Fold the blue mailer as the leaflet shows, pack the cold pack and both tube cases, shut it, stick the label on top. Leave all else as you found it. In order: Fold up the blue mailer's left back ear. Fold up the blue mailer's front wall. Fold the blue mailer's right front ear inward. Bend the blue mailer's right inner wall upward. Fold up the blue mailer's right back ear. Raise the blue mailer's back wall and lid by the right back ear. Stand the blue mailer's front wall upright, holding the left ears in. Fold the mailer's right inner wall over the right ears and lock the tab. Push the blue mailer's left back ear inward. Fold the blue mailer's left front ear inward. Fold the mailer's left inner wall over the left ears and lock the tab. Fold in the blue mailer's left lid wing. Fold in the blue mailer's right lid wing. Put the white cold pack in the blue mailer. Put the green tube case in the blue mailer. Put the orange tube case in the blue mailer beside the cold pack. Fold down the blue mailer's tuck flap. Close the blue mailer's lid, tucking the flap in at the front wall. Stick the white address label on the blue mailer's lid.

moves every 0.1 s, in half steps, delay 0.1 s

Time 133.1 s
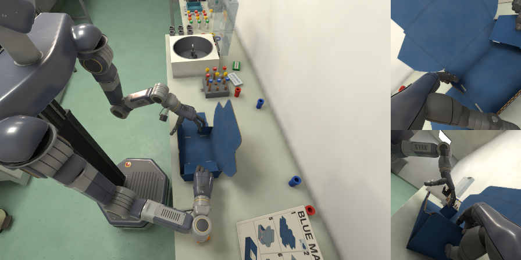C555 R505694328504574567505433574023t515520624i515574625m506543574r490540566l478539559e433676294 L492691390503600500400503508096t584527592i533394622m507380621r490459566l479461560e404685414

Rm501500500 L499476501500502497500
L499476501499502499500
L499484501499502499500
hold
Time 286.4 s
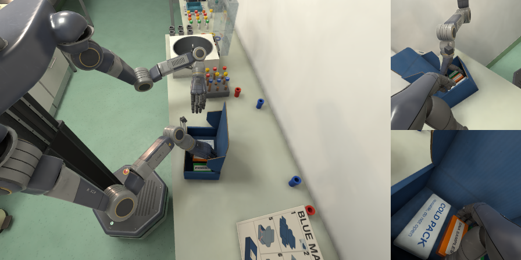C555 R508705355500600500600500497080t515499625i521593625m504594625r487594622l472591608e438657289 L499679414499597474503526596096t515510624i522396625m503396625r487396622l472397603e434652430

R499500499t500506500i500497500m500498500r500499500l500500501
Rt500499500i500501500m500501500r500501500l500501500
Rt500498500i500502500m500502500r500502500l500502499
Rt500497500i500503500m500504500r500504500l500504498
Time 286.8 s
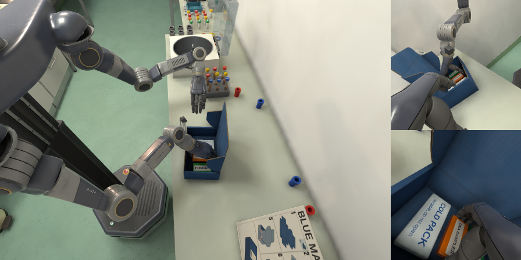C555 R508705355500600500600500497084t515496624i521595625m504595625r487595622l472591609e438657289 L499679414499597474503526596096t515512623i520397625m504394625r487393622l472395602e434652430

Rt500497500i500504500m500505500r500505500l500505498
Rt500494499i500505500m500510500r500508500l499513494
Rt500496499m500511500
Ri500503500m500509500l500507496
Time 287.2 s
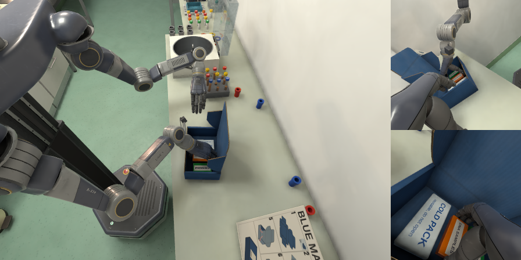C555 R508705355500600500600500497096t515491624i521601625m504604625r487603622l472600605e438657289 L499679414499597474503526596096t515512623i520397625m504394625r487393622l472395602e434652430

Ri500503500m500505500l500503498
hold
Rm500501500
Rm500499500
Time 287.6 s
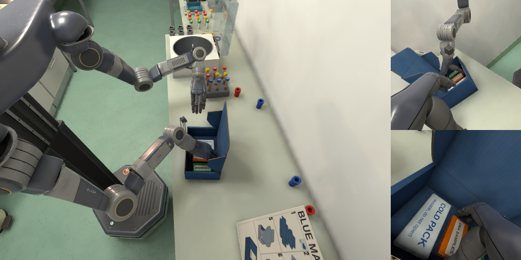C555 R508705355500600500600500497096t515490623i521604625m504608625r487604622l473599605e438657289 L499679414499597474503526596096t515512623i520397625m504394625r487393622l472395602e434652430

Rm500498500
R499494499m500497500 L497500494
R497466497m500497500 L497506479e494502500
R497436497 L497512460e489506499
R496420498m500498500 L496514453e489510491
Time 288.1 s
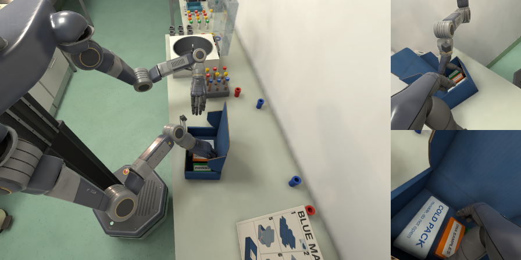C555 R508698355500600500600500497096t515490623i521604625m504605625r487604622l473599605e439656288 L499681410499597474503526597096t515512623i520397625m504394625r487393622l472395602e433653430

R493414498 L496514453
R490408498 L497508470
R487410498 L498502489
R490444498
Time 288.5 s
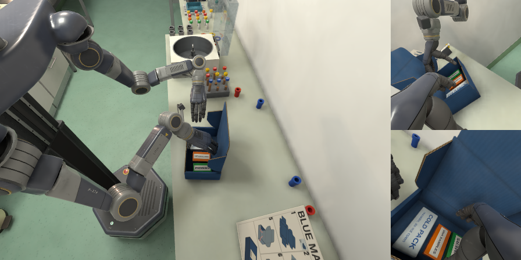C555 R506679355500600500600500497096t515490623i521604625m504604625r487604622l473599605e444652289 L499683404499597474503526597096t515512623i520397625m504394625r487393622l472395602e431655428

R496482498
R499498499
Re507494496
hold
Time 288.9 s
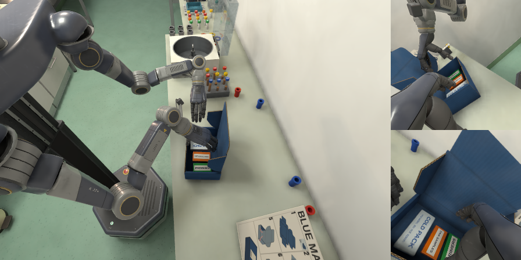C555 R506676355500600500600500497096t515490623i521604625m504604625r487604622l473599605e445651289 L499683404499597474503526596096t515512623i520397625m504394625r487393622l472395602e431655428

hold
hold
hold
R488458487500490492500t500511501i500493500m500492500r500493500l500492503 L496520490
R477416475502482485500t500515501i500488500m500487500r500488500l500488504 L498542483
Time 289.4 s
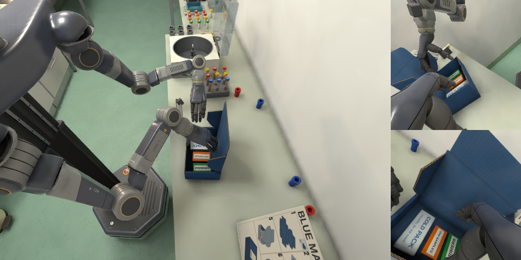C555 R505673354502600500600498500094t515493624i521602625m504602625r487602622l473598606e445651288 L499685403499596474503526596096t515512623i520397625m504394625r487393622l472395602e431656427

R473402470501480483500t500514500i500488500m500487500r500488500l499488503 L496540487
R476404470501480483500t500511500i500489500m500488500r500488500 L497528494
R487404474501480483500t500506500i500487500m500488500r500488500l499499499e517482474 L499524499
R497404479501484483500t500507500m500495500r500490500l500497500e528474478 L497522500
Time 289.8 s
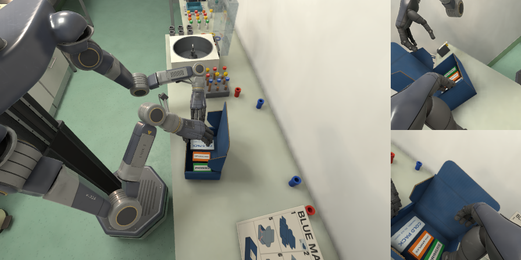C555 R502651348516599503598484515061t515509624i521585625m504585625r487586622l472585609e446650282 L499692402499596473503527596096t515512623i521395624m505392625r487393622l472395602e430657426

R509406484502488485500t500505500i500495500m500495500r500495500e533468486 L497518500
R523410487502490485500t500499500i501500500m499500500r500498500e537464491 L497516497i501500500m499504501
R537426491504492486500t500507500i500496500m500497500l500499500e534464493
R547446496503496489500t500502500i500499500 Lm499506502
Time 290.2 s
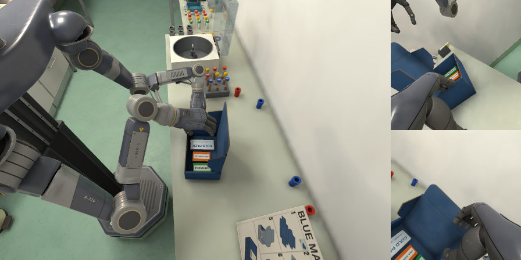C555 R505634346526596506594473522054t515512624i521580625m504582625r487581622l473582610e452644280 L499693402500596471503529596096t515512623i520393624m504390624r487393622l472395602e430657426

R562472501t500509500i500496500 Li501502501m500506502
R575492508t500499500i500501500 Lm500507502
R580506512501500499500 Lm500508502
R576510510501502499500
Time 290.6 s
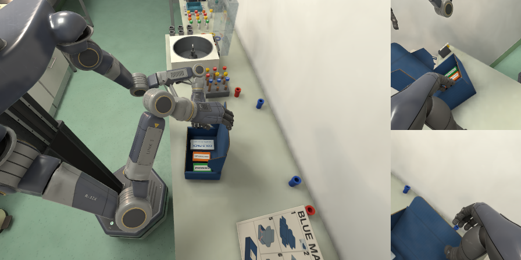C555 R520629347529595507593470523047t515517624i521578625m504580625r487580622l472582609e458638280 L499693402500596471503529596096t515512623i521393624m504390624r487393622l472395602e430657426

R545508505 Li501503501m499509502
R514502501
Li501504501m499510502
Lm499510503
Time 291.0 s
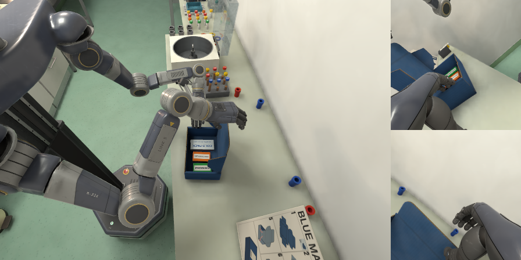C555 R529630348529595507593470522049t515515624i521579625m504580625r487580622l472582609e460636282 L499693402500596471503529596096t515512623i521393624m504391624r487393622l472395602e430657426

Li501504502m499510503
Lm499510503
Li501504502
R499500499 Lm499511503
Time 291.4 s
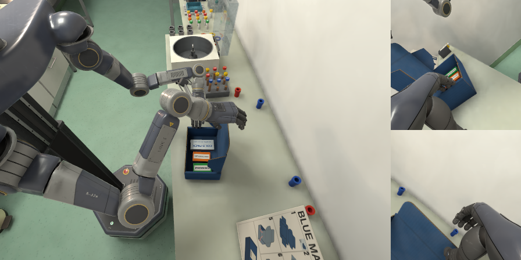C555 R529630348530595507593470522049t515515624i521579625m504580625r487580622l472582609e460636282 L499692402500596470503530595096t515512623i521394624m504392625r487393622l472395602e430657426

R499506499t500505500i500495500m500495500r500495500l500496500
R500520497
R501532499i500495500m500495500r500495500l500496500e488514489 Li501503501m499511502
R501536499499498499500t500504500i500495500m500495500r500495500l500496500 Lm499512502
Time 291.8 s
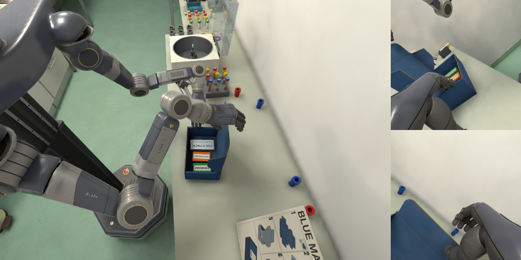C555 R529634348530595507593470522040t515519624i521574625m504575625r487576622l472578609e458638281 L499692402500595470503530595096t515512623i521395624m504392625r487393622l472395602e430657426

R501530499t500504500i500495500m500495500r500495500l500496500
Rt500504500i500495500m500495500r500495500l500496500
R500502500t500504500i500495500m500495500r500495500l500496500 Lm500511502
Rt500504500i500495500m500495500r500494500l500495500 Li501501501
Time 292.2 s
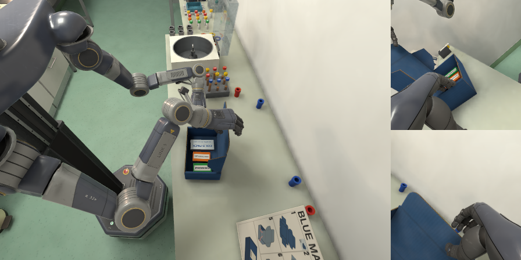C555 R529638348530595507592469523030t515523625i521568625m504569625r487570622l472573609e456640281 L499692402500595470503530595096t515512623i521396625m504393625r487393622l472395602e430657426

Rt500504500i500495500m500495500r500494500l500495500 Lm500512502
R499500499t500505500i500495500m500495500r500494500l500495500
Rt500505500i500495500m500495500r500494500l500495500 Li501502501
Rt500505500i500495500m500495500r500494500l500494500
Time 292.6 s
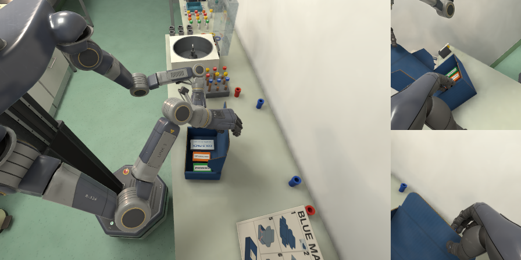C555 R529638348530595507592469523018t515529625i521562625m504562625r487562622l472567609e456640281 L499692401500595470503530595096t515512623i521394624m504393625r487393622l472395602e430657426

Rt500505500i500495500m500495500r500494500l500494500
Rt500505500i500495500m500495500r500494500l500494500
Rt500505500i500494500m500495500r500494500l500494500
Rt500505500i500494500m500495500r500494500l501494500
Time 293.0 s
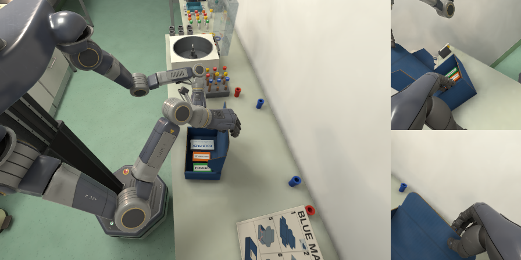C555 R529638348530595507592469523008t515534625i521557626m504557625r487555622l472560609e456640281 L499692402500595470503530595096t515512623i521394624m504393625r487393622l472395602e430657426

Rt500505500i500494500m500495500l501494500
Rt500504499i500497499m500499500r500496500l500493500
Rt501517494i499490496m500497498 Lm499513502
Rt503529486i498484492m500495496
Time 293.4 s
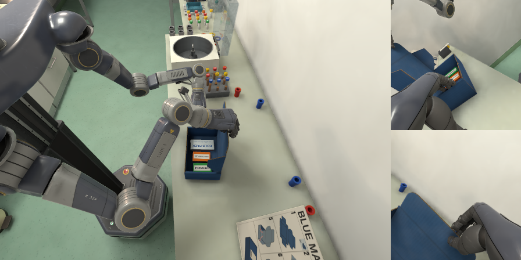C555 R529638348530595507592469523002t516536625i521554626m504553625r487550622l472552610e456640281 L499692402500595470503530595096t515512623i521394624m504393625r487393622l472395602e430657426

Rt504533483i498480490m500493496
Rt504530484
Rt504529485i501477490m501492497r500498499l501499500 Li500501500
R500496500t502529485i498477489m501492496
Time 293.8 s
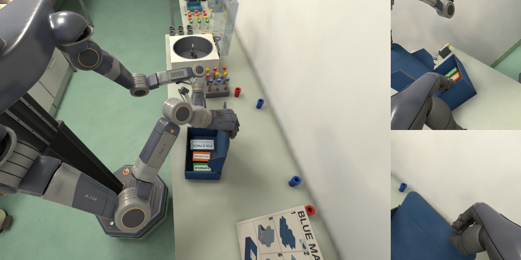C555 R529638348530595507592469523000t517541623i521554626m504551624r487549622l472550610e456640281 L499692402500595470503530595096t515512623i521395624m504393625r487393622l472395602e430657426

R501496501i498476489
Rr502495498
Li501499500
hold
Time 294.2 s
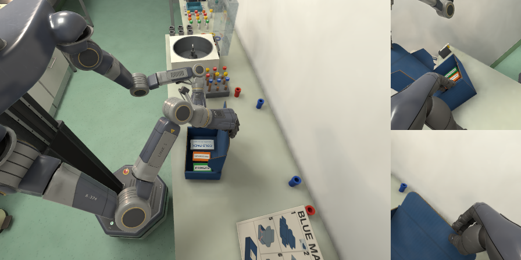C555 R529638348530595507592469523000t517541623i520554626m504551624r487547622l473549610e456640281 L499692402500595470503530595096t515512623i521396625m504394625r487393622l472395602e430657426

Li501499500
Li501500500
R493498498502500493500
R486500499505500482500
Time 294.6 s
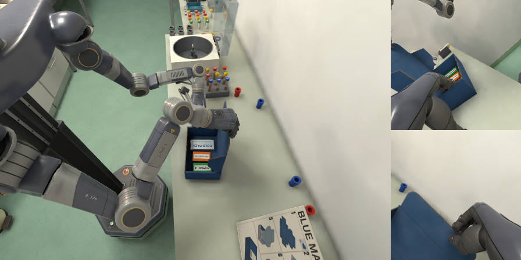C555 R529638348530595507592469523000t517541623i520554626m504551624r488547622l473549610e456640281 L499692402500595470503530595096t515512623i521394624m504393625r487393622l472395602e430657426

R477504499507500475500 Lm500513502
R469508498506500473500
R466514498507500475500
R467518502507500475500
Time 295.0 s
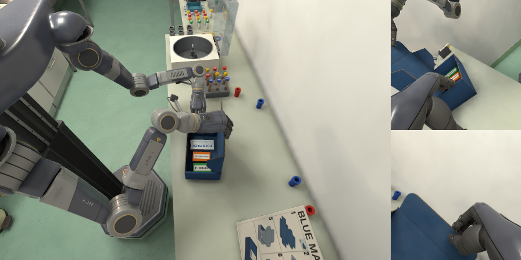C555 R524639348549586512584449521000t517541623i520554626m504551624r488547622l473549610e445650278 L499692401500595470503530595096t515512623i521395624m504394625r487393622l472395602e430657426

R470526503507500475500t501529485r500497498
R474532501506500476500
R474540501504500478500 Li501499500m501513502
R474548501505500479500
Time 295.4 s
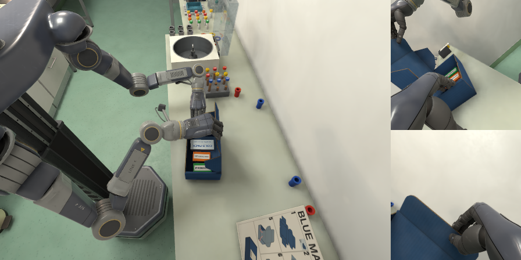C555 R517640348566573516571432518000t516542623i520555626m504552624r487548622l473550610e428661277 L499692401500596470503530596096t515512623i521394624m503394625r487393622l472395602e431657426

R480554502507502481500t504529485i499478490r501495498l500498499
R491558502505502482500
R499556501505500482500
R501550501505500482500
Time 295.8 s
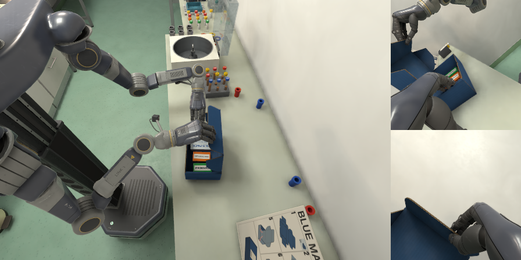C555 R514647348578560519558420514000t516540624i521554626m504552624r487549622l473548609e407667283 L499692401500596470503530596096t515512623i522393624m504394625r487393622l472395602e430657426

R501546501505500482500t504532483i498480491m501493497 Li501502500
R501544501505500485500 Li500502501m501513502
R501542504505500490500
R504534504504498499500
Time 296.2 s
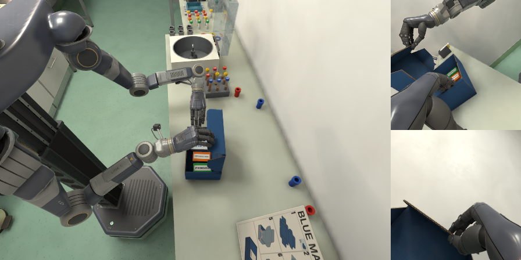C555 R514651347587546519545411512000t516539624i522553626m505553625r486551623l473548609e398668287 L499692401500596471503529596096t515512623i522393624m504394625r487393622l472395602e430657426

hold
Li500502501
hold
Li500503501
hold
Lm501512503
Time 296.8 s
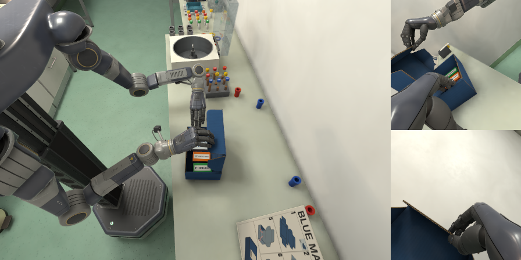C555 R514652347587545520543411512000t516539624i522553626m505554625r486551623l473548609e397668287 L499692401500596471503529596096t515512623i521394624m504394625r487393622l472395602e430657426

hold
R504524504t502526488i498486494m500493497r502494497
R501524507501498516500t501509497i499495498m500498499r501498499
R498524510499498520500t500499500i500501500m500501500r500501500l500501500 Lm500512502
R498530510499498520500t500498500i500502500m500502500r500502500l500502500
R500534508499498517500t500499499i500503500m500503500r500502500l500504500 Li499502500
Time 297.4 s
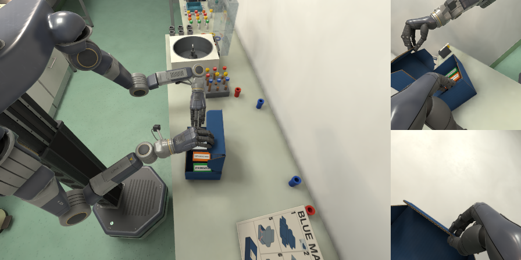C555 R513653348584551519549414513005t516535625i522555627m505556625r486554623l473548609e398668287 L499692401500596470503530595096t515512623i522395624m504394625r487393622l472395602e430657426

R505534506499498514500t501499499i500503499m500502499r500503500l499505500
R510532505499498514500t500492499i500513499m500509499r500513498l499519501
R514532504499498511500t500484499i499519499m500514499r502521498l499521501 Li499501500m500511502
R517530501500500508500t499486499i499515499m500514499r503517496
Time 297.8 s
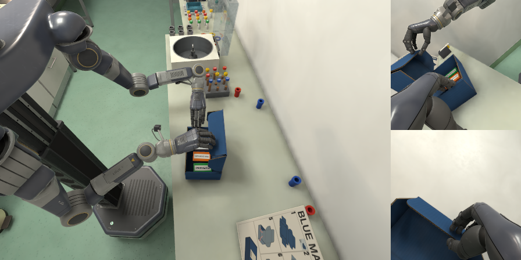C555 R514658348579558519556418514020t516529624i522564626m505565625r486565623l471561610e399668287 L499692401500595470503530595096t515512623i521395624m504394625r487393622l472395602e430657426

R517528498500500508500t499493500i499507500m500514499r502508498l501510500 Li499500500
R517526498498500507500i500501500m499509499r500499500l501506500
R518528500i500499500m499504500
R514524498500500506500m499498501r500497501 Li500501500
